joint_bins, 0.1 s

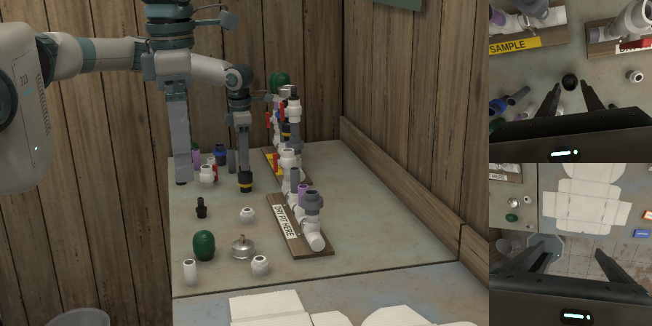R joints -16 134 26 130 127 -67 49, 417 -314 397, 0 0 -100, 0 -100 0, 128. L joints 72 63 -85 99 81 -80 38, 571 435 91, 0 -1 -100, 3 -100 1, 51. Torso joints 764. Base. Camera 440 -1114 682, 8 93 -36, 99 -11 -6

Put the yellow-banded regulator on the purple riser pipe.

128 128 128 128 128 128 128 255 128 128 128 128 128 128 128 101 128 128 128 128
